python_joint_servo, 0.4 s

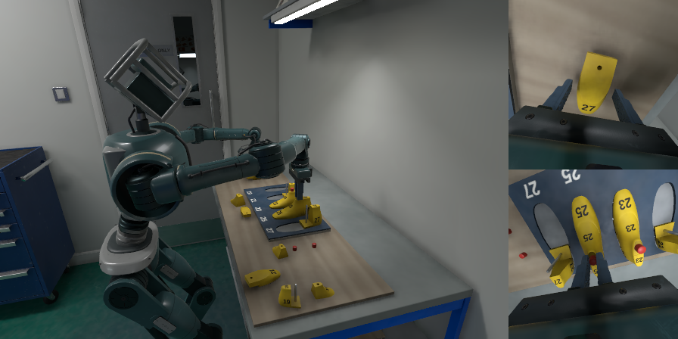R joints 100 9 -104 66 -76 83 58, 545 -27 104, 0 0 -100, 6 100 0, 13. L joints 75 64 -76 84 -97 89 22, 490 415 43, 0 0 -100, -4 100 0, 74. Torso joints 367. Base. Camera 161 -929 579, 22 91 -35, 97 -24 -4
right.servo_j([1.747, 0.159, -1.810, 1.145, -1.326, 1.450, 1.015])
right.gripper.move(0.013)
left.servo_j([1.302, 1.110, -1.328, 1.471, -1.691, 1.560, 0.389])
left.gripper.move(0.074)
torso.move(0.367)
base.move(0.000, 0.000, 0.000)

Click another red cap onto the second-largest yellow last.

right.servo_j([1.745, 0.158, -1.810, 1.143, -1.325, 1.451, 1.014])
right.gripper.move(0.026)
left.servo_j([1.279, 1.107, -1.334, 1.466, -1.699, 1.531, 0.388])
left.gripper.move(0.046)
